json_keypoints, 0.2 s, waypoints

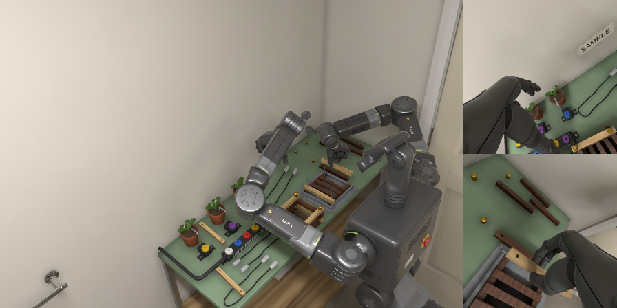R 418 -312 114, -3 14 -99, 2 -99 -14, 12, tips 16 32 124, 24 60 125, 6 59 125, -10 43 56, -22 41 51. L 485 -4 328, 0 0 -100, -100 0 0, 96, tips 15 12 123, 23 -106 124, 6 -106 125, -10 -40 66, -21 -39 60. Base. Camera -375 939 1391, 59 -51 -63, -71 -70 -10
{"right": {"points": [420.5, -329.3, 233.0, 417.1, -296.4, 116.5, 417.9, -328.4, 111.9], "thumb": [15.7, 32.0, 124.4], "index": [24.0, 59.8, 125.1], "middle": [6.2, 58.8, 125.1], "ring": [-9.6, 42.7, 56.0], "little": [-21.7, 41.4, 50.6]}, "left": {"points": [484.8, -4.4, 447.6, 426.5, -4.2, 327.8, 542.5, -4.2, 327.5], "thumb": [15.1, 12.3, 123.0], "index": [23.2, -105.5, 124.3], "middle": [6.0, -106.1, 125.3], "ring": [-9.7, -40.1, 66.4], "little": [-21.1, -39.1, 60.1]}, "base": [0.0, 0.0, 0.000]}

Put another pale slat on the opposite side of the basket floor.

{"right": {"points": [421.2, -329.3, 226.6, 418.0, -302.5, 109.3, 418.5, -322.3, 106.5], "thumb": [16.3, 40.7, 122.1], "index": [23.5, 56.8, 124.2], "middle": [6.0, 53.2, 122.9], "ring": [-9.7, 42.9, 55.9], "little": [-21.0, 40.5, 51.4]}, "left": {"points": [485.0, -3.8, 447.5, 426.9, -3.8, 327.6, 542.9, -3.7, 327.5], "thumb": [15.0, 12.0, 123.1], "index": [23.1, -105.6, 124.3], "middle": [6.0, -106.2, 125.3], "ring": [-9.8, -40.1, 66.2], "little": [-20.9, -39.2, 60.2]}, "base": [-0.3, -0.3, 0.000]}
